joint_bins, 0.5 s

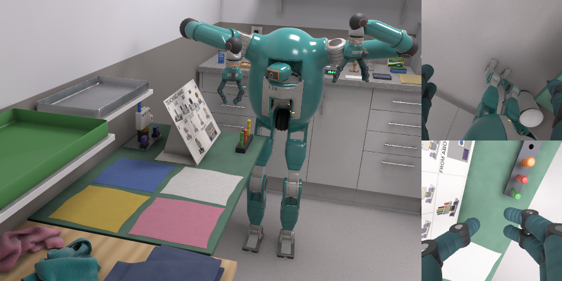R joints 107 68 -86 108 -77 82 130, 454 -196 240, 1 -1 -100, -35 94 -1, 27, tips 0 -22 146, 12 22 146, -12 21 147. L joints 80 88 -34 123 -66 109 0, 340 296 354, 0 0 -100, 50 -87 0, 126, tips 0 75 145, 12 -74 147, -12 -74 147. Torso joints 469. Base. Camera 2300 161 776, -91 -22 -36, -24 97 3

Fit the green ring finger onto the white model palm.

106 95 114 131 95 99 151 55 128 128 128 128 128 128 128 128 128 127 128 128 128 128 128 128 255 128 128 128 128 128 128 128 128 128 128 128 128 128
